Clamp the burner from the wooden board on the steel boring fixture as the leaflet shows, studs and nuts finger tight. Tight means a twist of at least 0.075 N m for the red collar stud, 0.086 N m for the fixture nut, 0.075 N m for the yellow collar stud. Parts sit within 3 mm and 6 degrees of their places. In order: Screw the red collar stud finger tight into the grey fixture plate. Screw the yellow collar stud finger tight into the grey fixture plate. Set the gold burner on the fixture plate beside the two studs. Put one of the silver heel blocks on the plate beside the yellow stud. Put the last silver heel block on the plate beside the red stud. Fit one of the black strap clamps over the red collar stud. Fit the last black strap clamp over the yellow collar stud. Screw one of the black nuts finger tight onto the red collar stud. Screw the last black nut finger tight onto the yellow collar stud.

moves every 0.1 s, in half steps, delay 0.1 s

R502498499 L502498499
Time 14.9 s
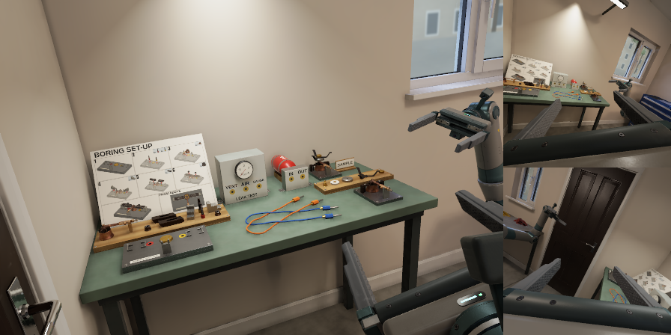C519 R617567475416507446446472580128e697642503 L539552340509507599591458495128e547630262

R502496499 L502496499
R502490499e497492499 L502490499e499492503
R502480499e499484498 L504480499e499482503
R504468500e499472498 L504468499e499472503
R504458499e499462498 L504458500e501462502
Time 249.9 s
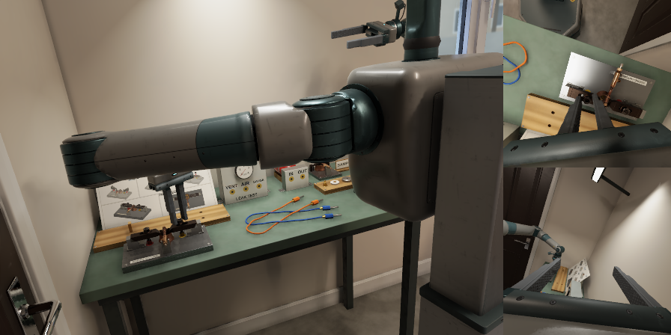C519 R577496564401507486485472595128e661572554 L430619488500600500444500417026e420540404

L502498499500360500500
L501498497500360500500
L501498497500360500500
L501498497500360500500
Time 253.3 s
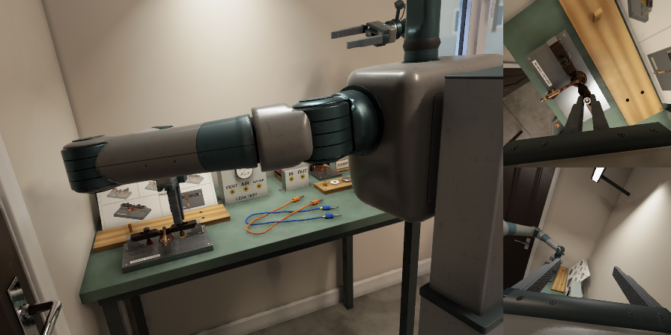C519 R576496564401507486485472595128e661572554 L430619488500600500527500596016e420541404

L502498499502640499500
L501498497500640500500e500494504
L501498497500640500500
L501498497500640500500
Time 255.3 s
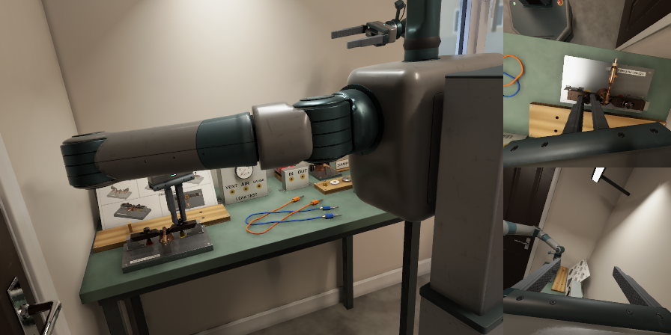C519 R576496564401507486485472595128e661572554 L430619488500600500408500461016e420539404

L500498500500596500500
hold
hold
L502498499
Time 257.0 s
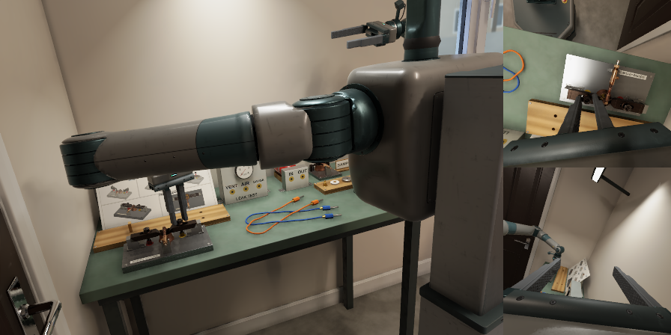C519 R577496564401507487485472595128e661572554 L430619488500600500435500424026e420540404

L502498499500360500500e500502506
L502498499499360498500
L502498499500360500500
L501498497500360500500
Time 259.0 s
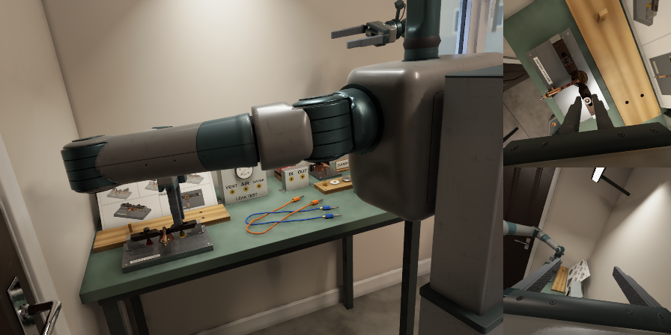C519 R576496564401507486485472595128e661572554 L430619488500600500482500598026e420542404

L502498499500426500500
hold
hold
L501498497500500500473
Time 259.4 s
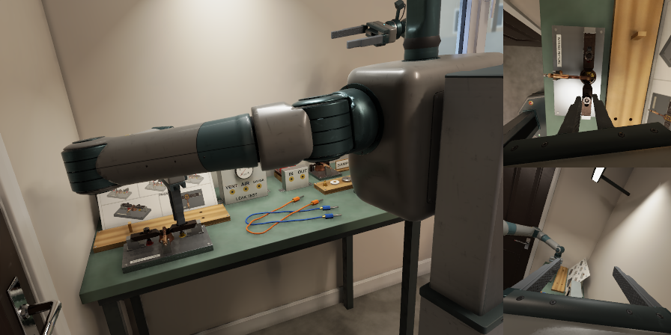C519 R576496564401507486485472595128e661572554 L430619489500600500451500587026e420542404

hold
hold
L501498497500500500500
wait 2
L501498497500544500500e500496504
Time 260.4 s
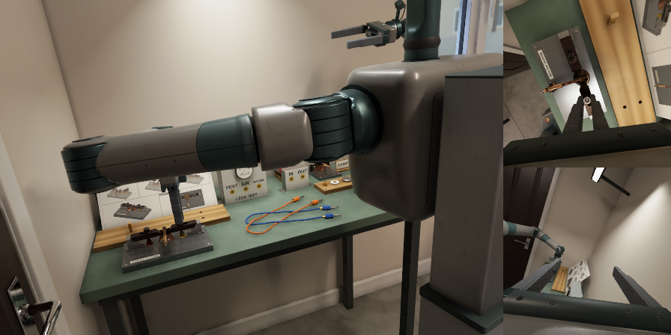C519 R576496564401507486485472595128e661572554 L430619488500600500508500600016e420542404

L502498499500640500500
L502498499500640500500
L502498499500640500500
L502498499500640500500e500494504
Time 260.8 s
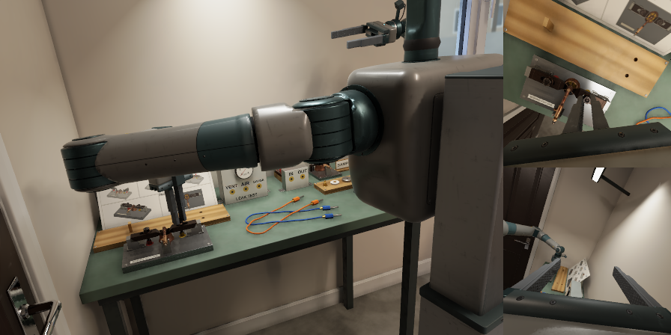C519 R576496564401507486485472595128e661572554 L430619488500600500577500564016e420541404

L502498499500640500500
L502498499500640500500
L502498499500640500500
L502498499502640499500
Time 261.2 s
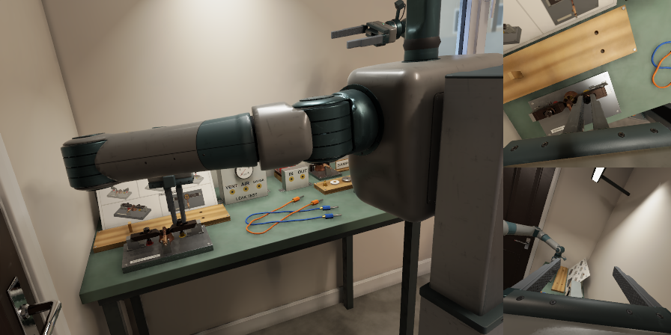C519 R576496564401507486485472595128e661572554 L430619488500600500598500479016e420541404

L502498499502640499500e500498506
L502498499502640499500
L502498499501640502500
L502498499500640500500
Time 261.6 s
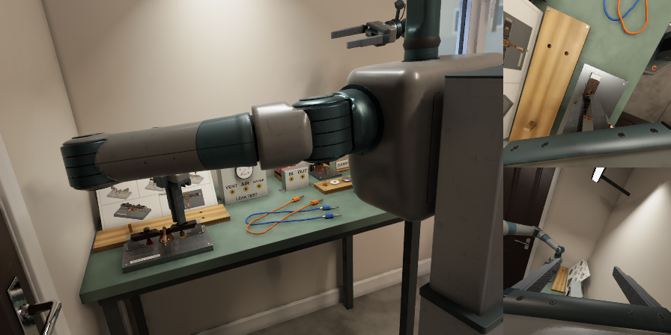C519 R576496564401507486485472595128e661572554 L430619488500600500561500420016e420540404

L502498499500640500500e500496504
L502498499500640500500
L502498499502640499500
L502498499502640499500
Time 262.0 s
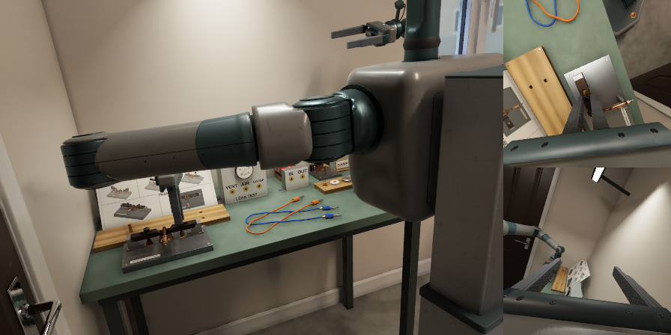C519 R576496564401507486485472595128e661572554 L430619488500600500485500401016e420540405

L502498499500640500500e500494504
L502498499500640500500
L502498499500640500500
L501498497500640500500
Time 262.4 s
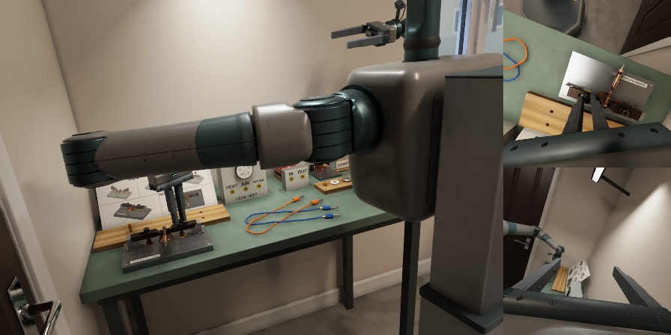C519 R577496564401507486485472595128e661572554 L430619488500600500418500443016e420539405

L501498497502632499500
L501498497502596499500
hold
hold
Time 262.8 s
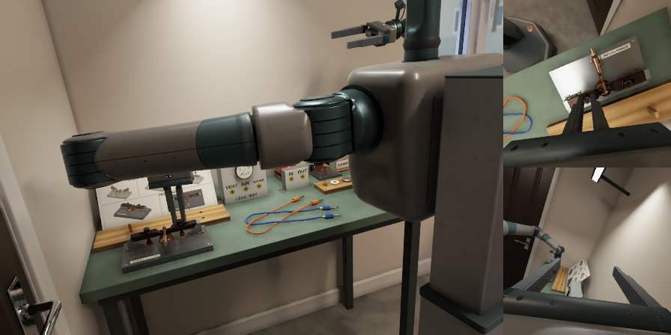C519 R577496564401507486485472595128e661572554 L430619488500600500400500500016e420540404

L502498499500504500500
hold
hold
L501498497500500500510
hold
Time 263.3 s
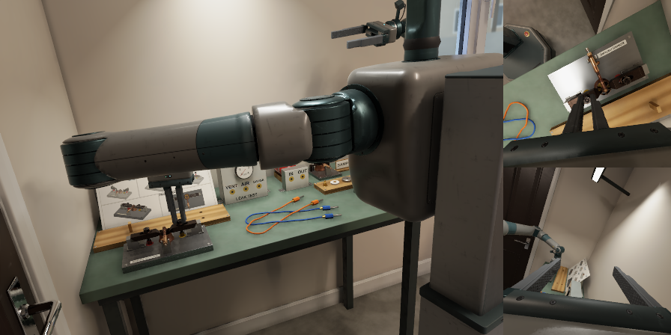C519 R576496564401507486485472595128e661572554 L430619488500600500400500501017e420540404

hold
hold
L502498499500476500500
L502498499500434500500e500494504
L502498499500394500500
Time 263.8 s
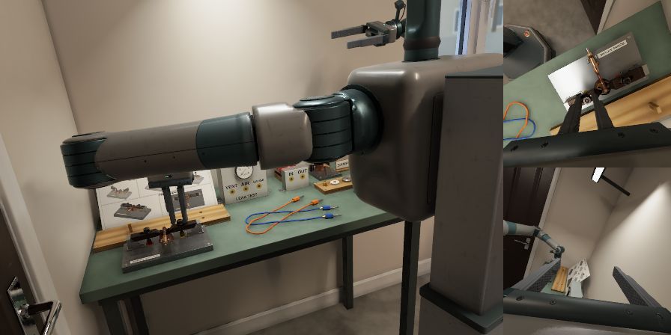C519 R576496564401507486485472595128e661572554 L430619488500600500400500495026e420540404

L502498499500370500500
L502498499500362500500
L501500497500360500500
L501498497500360500500
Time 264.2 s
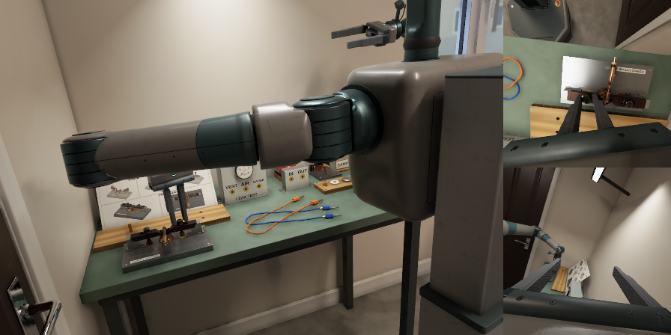C519 R577496564401507486485472595128e661572554 L430619488500600500428500430026e420540405

L501498497500360500500e500502506
L501498497500360500500
L502498499500360500500
L502498499500360500500
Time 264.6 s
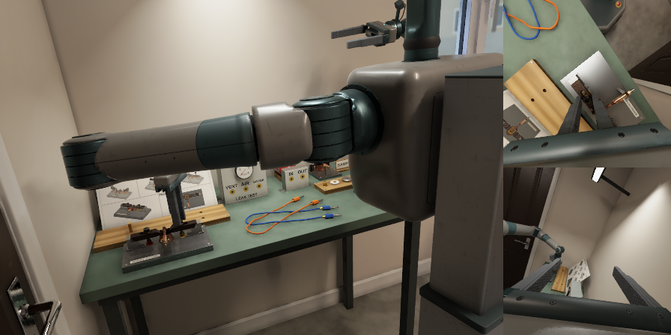C519 R576496564401507486485472595128e661572554 L430619488500600500501500400026e420540404

L501498497500360500500e500502506
L501498497500360500500
L502498499500360500500
L502498499500360500500
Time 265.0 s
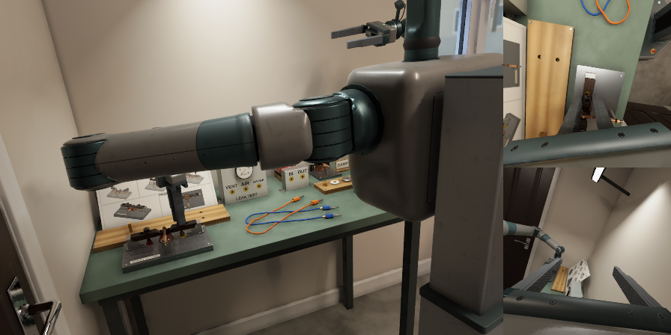C519 R576496564401507486485472595128e661572554 L430619488500600500573500431026e420541404

L502498499500360500500e500502506
L502498499500360500500
L501498497500360500500
L501498497501360502500
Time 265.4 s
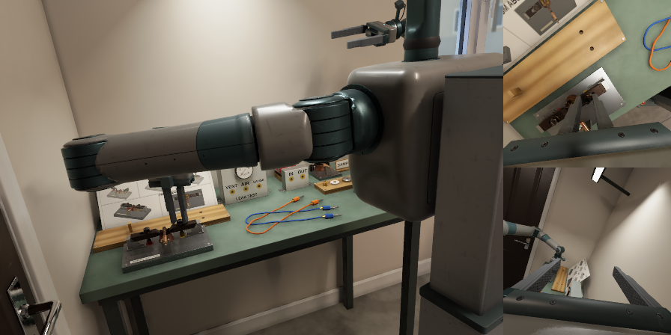C519 R576496564401507486485472595128e661572554 L430619489501600500600499505026e420541404

L501498497501360502500e500500506
L502498499500360500500
L502498499500360500500
L502498499500360500500
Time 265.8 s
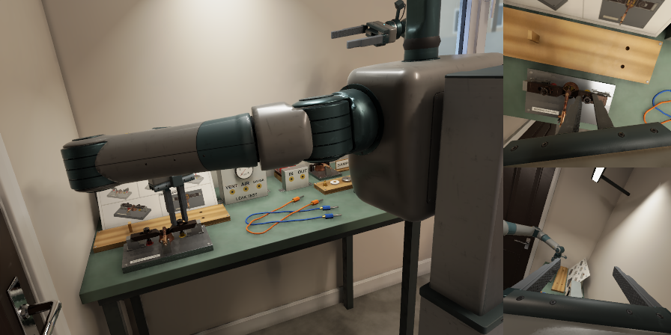C519 R577496564401507486485472595128e661572554 L430619488500600500566500575026e420541404

L501498497500360500500e500502506
L501498497500360500500
L501498497500360500500
L502498499500384500500
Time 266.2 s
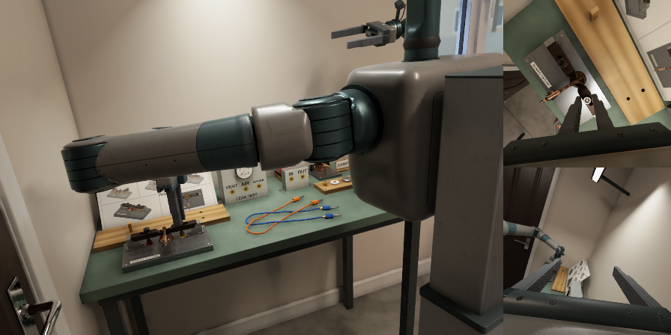C519 R576496564401507486485472595128e661572554 L430619488500600500491500600026e420542404

L502498499500426500500
hold
hold
L501498497500498500473
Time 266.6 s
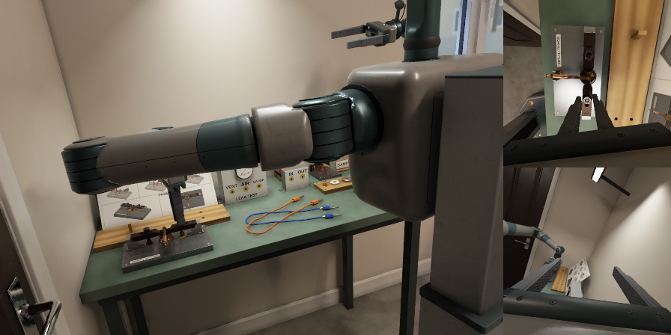C519 R576496564401507486485472595128e661572554 L430619488500600500451500587026e420542404

hold
hold
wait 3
L501498497500546500500
L501498497500590500500e500494504
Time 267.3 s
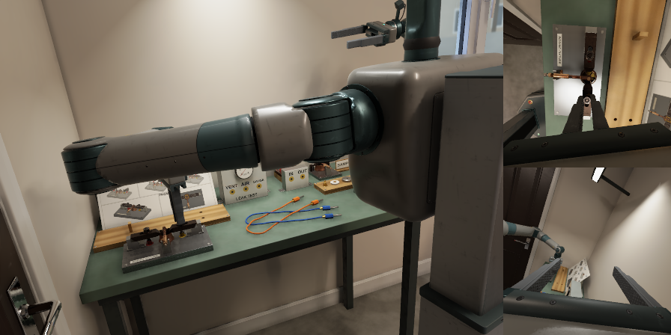C519 R577496564401507486485472595128e661572554 L430619488500600500451500587016e420542404

L501498497500626500500
L499498498500636500500
L499498498501640502500
L500498500501640502500
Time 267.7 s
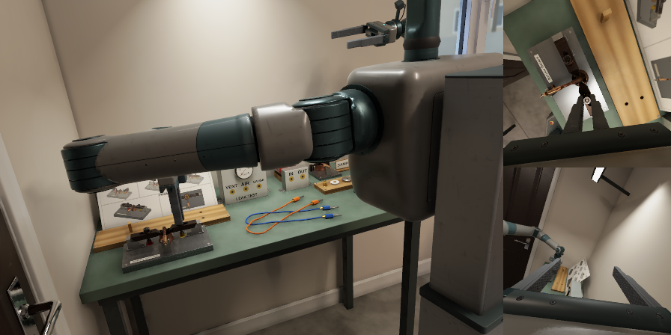C519 R577496564401507486485472595128e661572554 L430619488500600500517500598016e420542404

L500498500501640502500e500494504
L500498500500640500500
L500498500500640500500
L502498499500640500500
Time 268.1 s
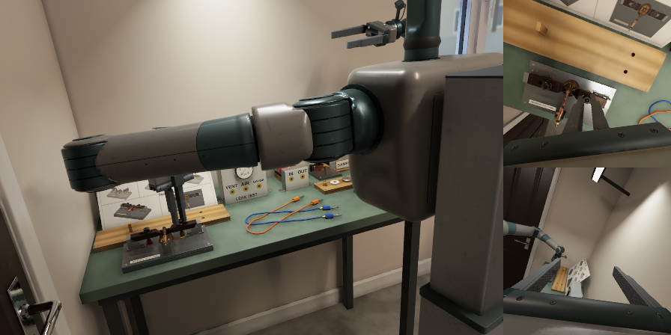C519 R577496564401507486485472595128e661572554 L430619488500600500583500556016e420541404

L502498499502640499500
L502498499502640499500e500494504
L502498499502640499500
L502498499500640500500
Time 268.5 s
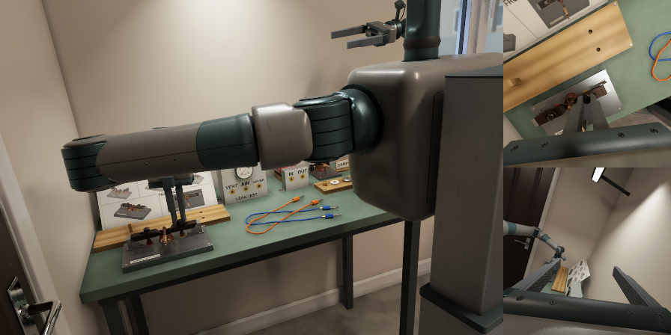C519 R576496564401507486485472595128e661572554 L430619488500600500598500479016e420540404

L502498499500640500500
L502498499500640500500
L502498499502640499500e500498506
L502498499502642499500
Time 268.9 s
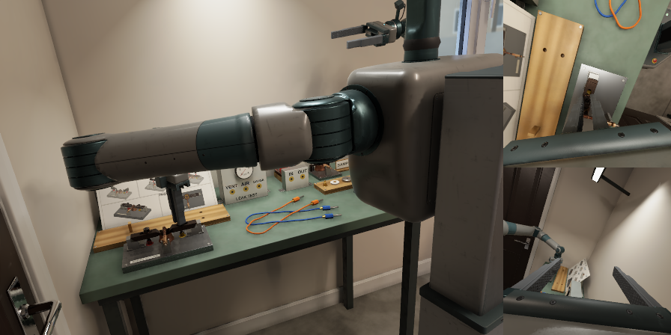C519 R576496564401507486485472595128e661572554 L430619488500600500552500415016e420541405

L502498499500642500500
L502498499500640500500
L502498499500640500500e500494504
L502498499500640500500
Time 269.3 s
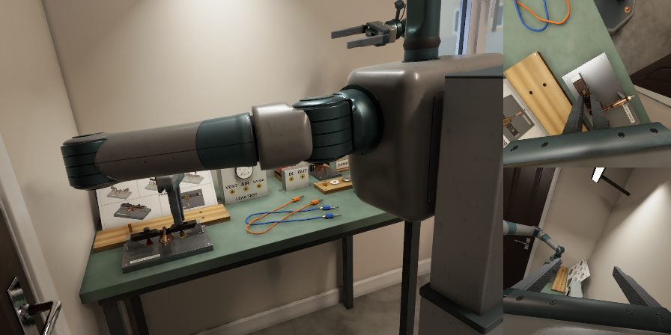C519 R576496564401507487485472595128e661572554 L430619488500600500475500403016e420540405

L502498499500640500500
L502498499500640500500
L501498497500640500500
L501498497500634500500
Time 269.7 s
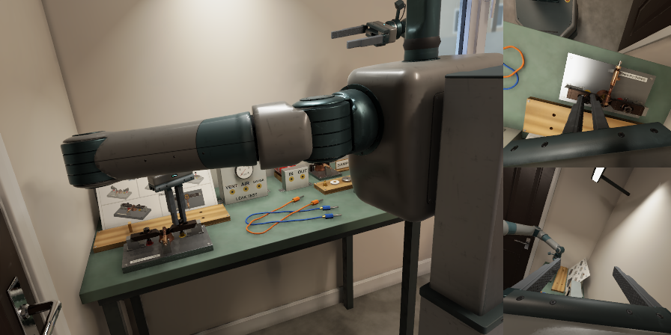C519 R576496564401507486485472595128e661572554 L430620489500600500413500451016e420540405

L501498497500596500500
L501498497500552500500
hold
hold
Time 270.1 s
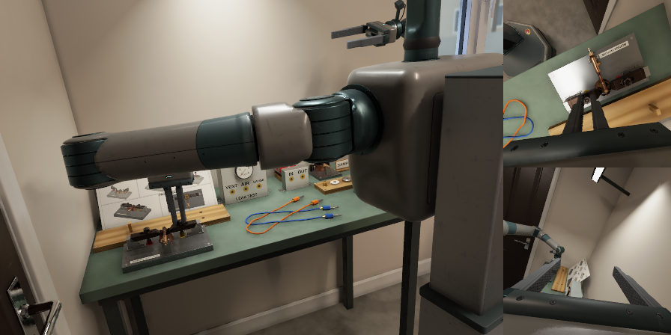C519 R577496564401507486485472595128e661572554 L430620489500600500400500501016e420540404

hold
hold
L501498497500500500510
hold
hold
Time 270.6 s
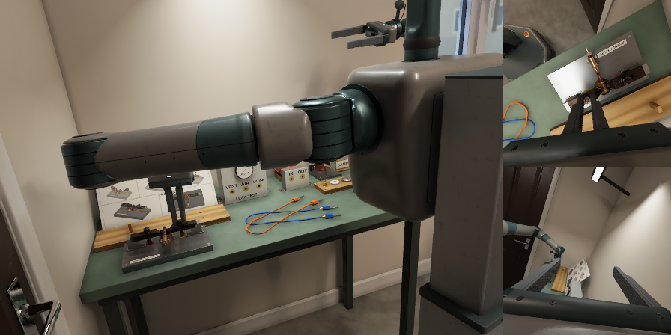C519 R577496564401507486485472595128e661572554 L430620488500600500400500502027e420540404

hold
L502498499500476500500e500494504
L502498499500434500500
L502498499500394500500
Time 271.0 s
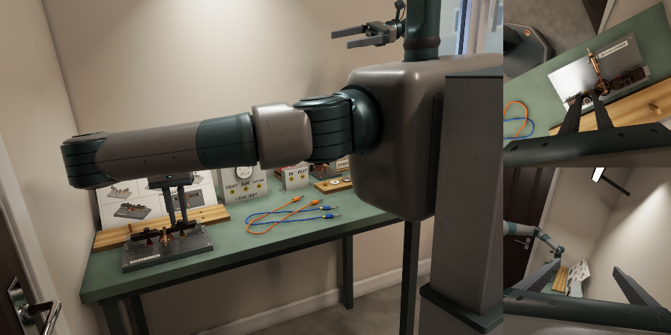C519 R576496564401507486485472595128e661572554 L430620488500600500401500489026e420539404

L502498499500370500500
L502498499500362500500
L502498499500360500500e500502506
L501498497500360500500
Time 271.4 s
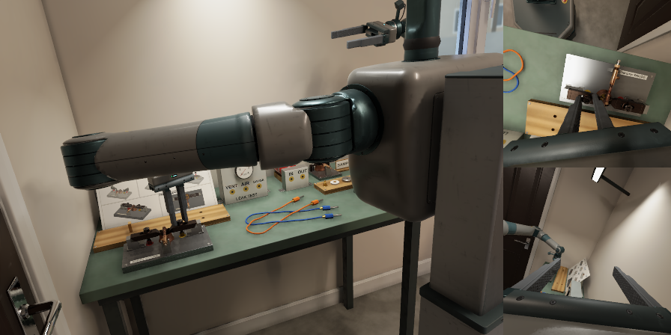C519 R576496564401507486485472595128e661572554 L430620489500600500435500424026e420540404

L501498497500360500500
L501498497500360500500e500502506
L501498497500360500500
L502498499500360500500
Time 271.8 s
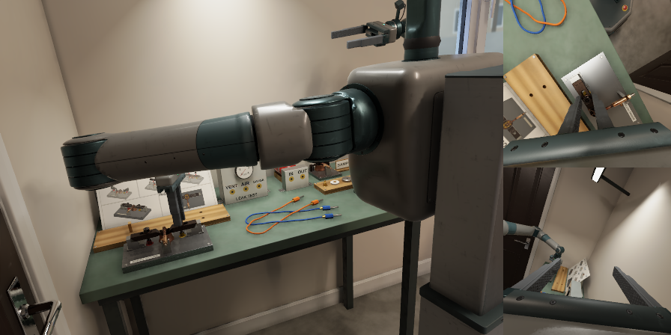C519 R577496564401507486485472595128e661572554 L430620488500600500510500401026e420540404

L502498499500360500500
L502498499500360500500e500502506
L502498499500360500500
L502498499500360500500
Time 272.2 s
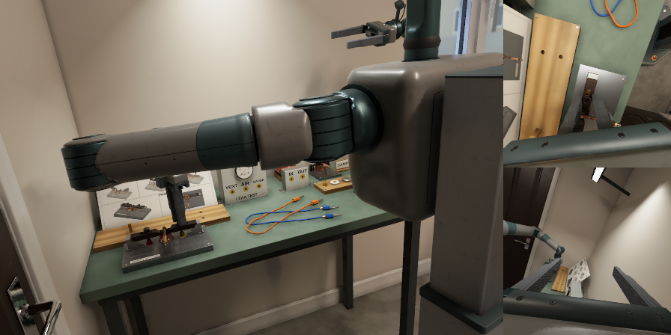C519 R576496564401507486485472595128e661572554 L430620488500600500579500439026e420541405

L501498497500360500500e500502506
L501498497500360500500
L501498497500360500500
L502498499501360502500
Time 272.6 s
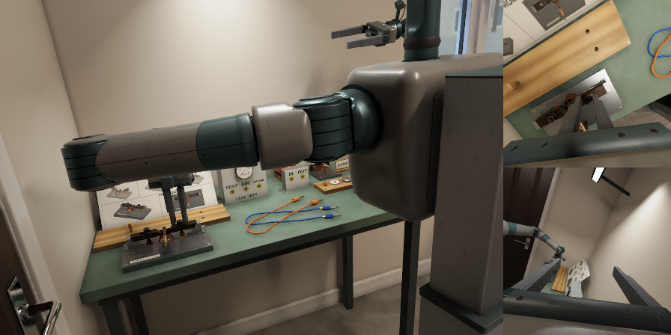C519 R576496564401507486485472595128e661572554 L430620488501600500599499514026e420541404

L502498499501360502500e500502506
L502498499500360500500
L502498499500360500500
L501498497500360500500e500502506
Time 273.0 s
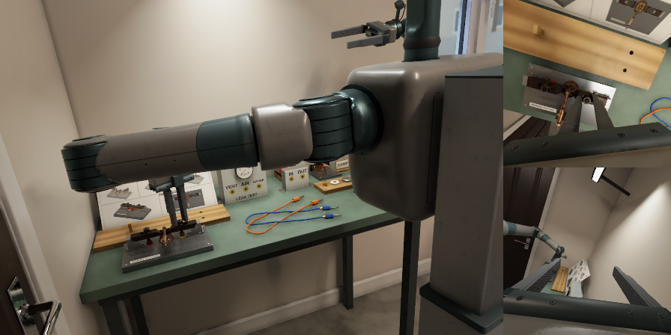C519 R577496564401507486485472595128e661572554 L430620489500600500558500581026e420542404

L501498497500360500500
L501498497500360500500
L502498499500360500500
L502498499500384500500e500502506
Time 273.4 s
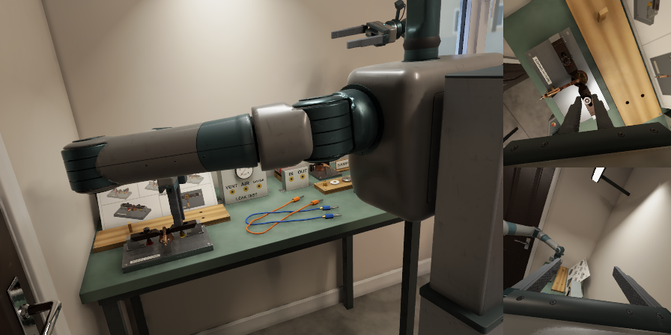C519 R577496564401507486485472595128e661572554 L430620488500600500482500598026e420542404

L502498499500426500500
hold
L501498497
L501498497500498500473
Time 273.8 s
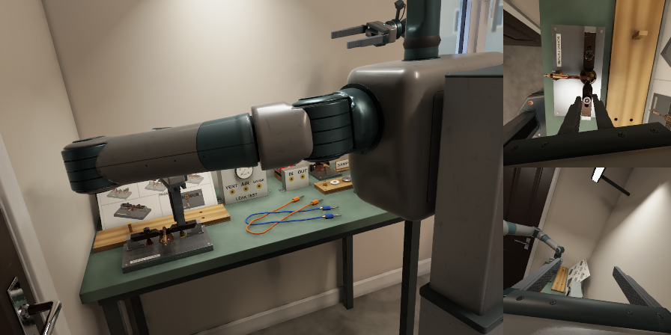C519 R577496564401507487485472595128e661572554 L430620488500600500451500587026e420542404

hold
hold
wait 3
L502498499500544500500
L502498499500588500500
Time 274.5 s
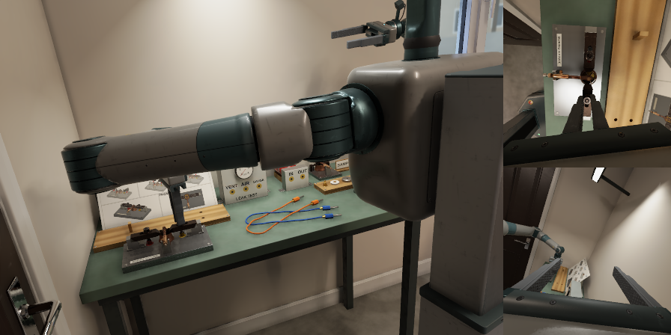C519 R576496564401507486485472595128e661572554 L430620488500600500452500588016e420542404

L502498499500624500500
L501498497500634500500e500496504
L501498497500636500500
L501498497502636499500
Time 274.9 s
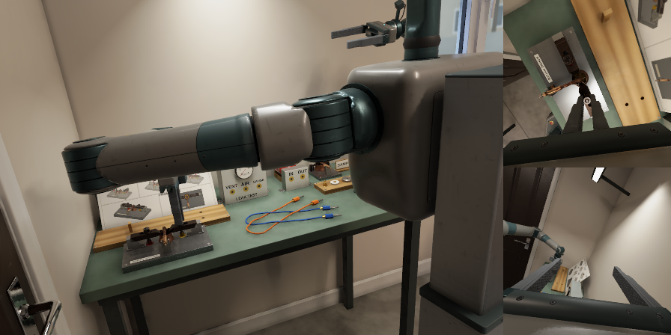C519 R576496564401507486485472595128e661572554 L430620488500600500516500599016e420542404

L502498499500636500500
L502498499500636500500e500496504
L502498499500638500500
L502498499502638499500
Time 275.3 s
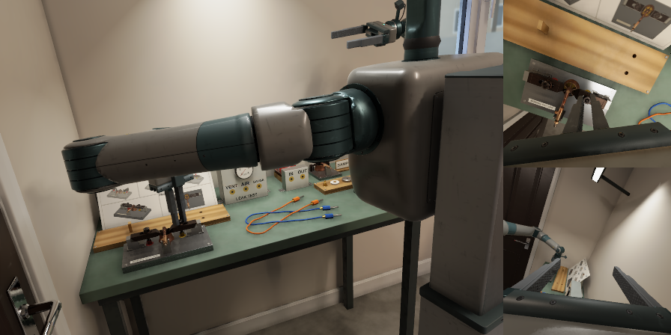C519 R576496564401507486485472595128e661572554 L430620488500600500581500558016e420541405

L502498499502638499500
L502498499502636499500e500494504
L502498499500636500500
L502498499500636500500
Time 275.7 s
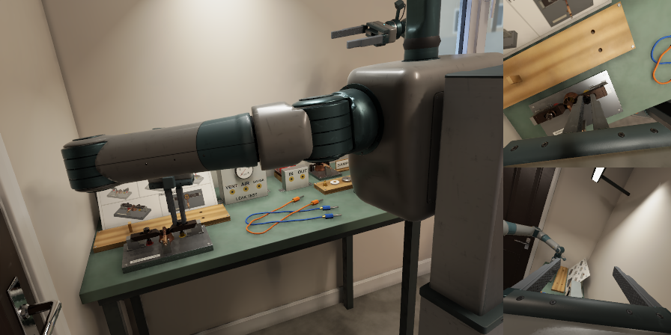C519 R576496564401507486485472595128e661572554 L430620488500600500599500483016e420541405

L502498499500638500500
L501498497502638499500
L501498497502638499500
L502498499500636500500e500494504
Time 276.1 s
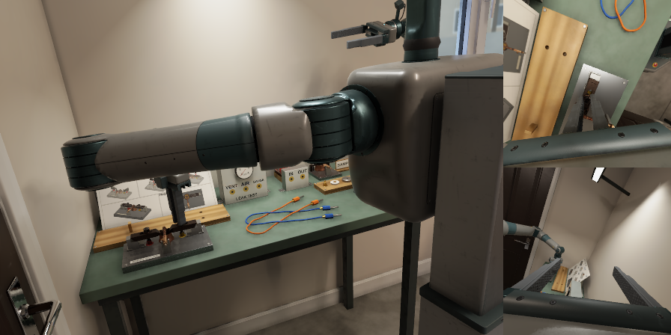C519 R576496564401507486485472595128e661572554 L430620488500600500558500418016e420541404

L502498499500636500500
L502498499500636500500
L502498499500638500500
L502498499500638500500
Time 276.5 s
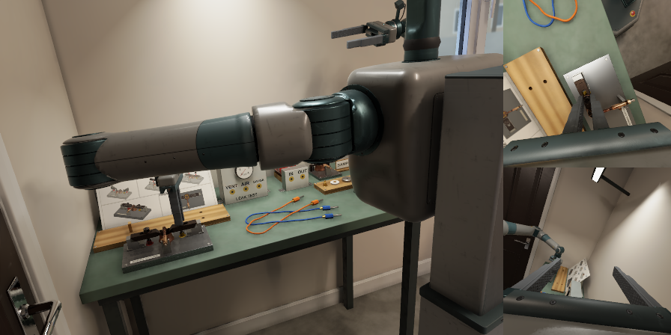C519 R576496564401507486485472595128e661572554 L430620488500600500483500401016e420540404

L502498499500638500500e500494504
L502498499500636500500
L501498497500636500500
L501498497500630500500
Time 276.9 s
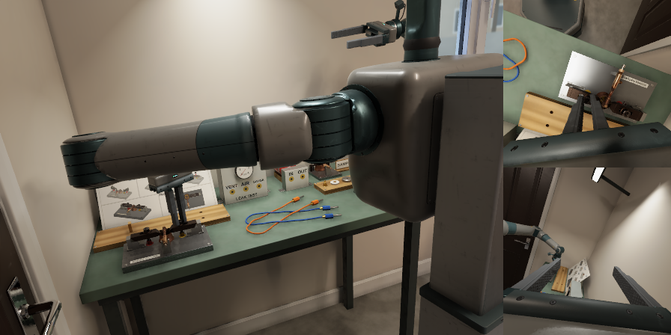C519 R576496564401507486485472595128e661572554 L430620488500600500418500443016e420540405

L501498497500594500500
L502498499500552500500
hold
hold
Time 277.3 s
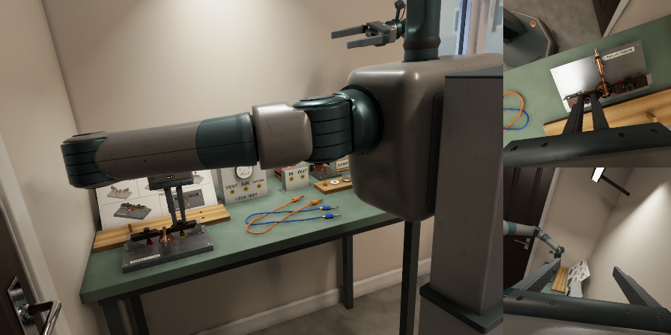C519 R577496564401507486485472595128e661572554 L430620488500600500401500489017e420540405

hold
hold
L501498497501520502500
L501498497501534502500
L501498497500532500500
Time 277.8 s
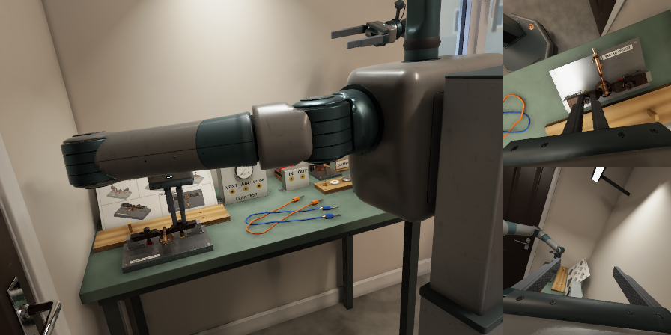C519 R576496564401507486485472595128e661572554 L430620488500600500400500494016e420540405

L501498497500520500500
hold
hold
hold
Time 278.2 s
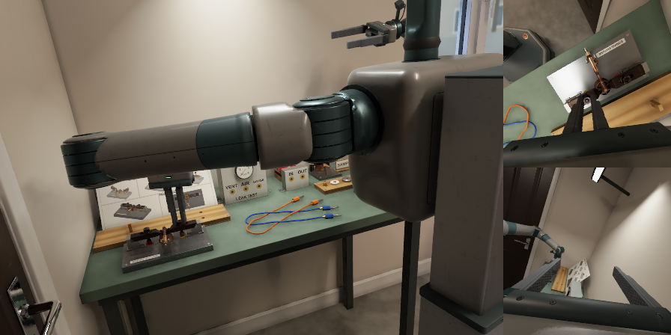C519 R577496564401507486485472595128e661572554 L430620488500600500400500505017e420540405

L502498499500502500511
hold
hold
hold
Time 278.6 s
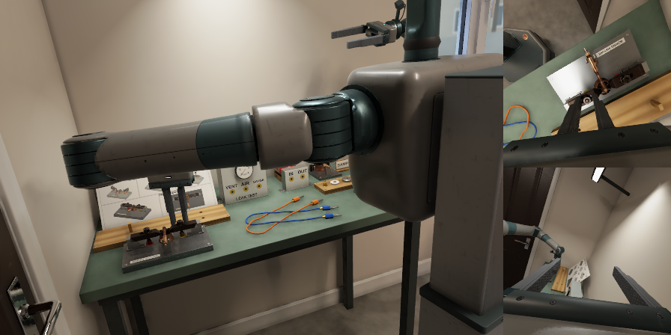C519 R576496564401507486485472595128e661572554 L430620488500600500400500506028e420540405

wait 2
L501492497
L501484497
L500464496503498501500
L502442493507494502500
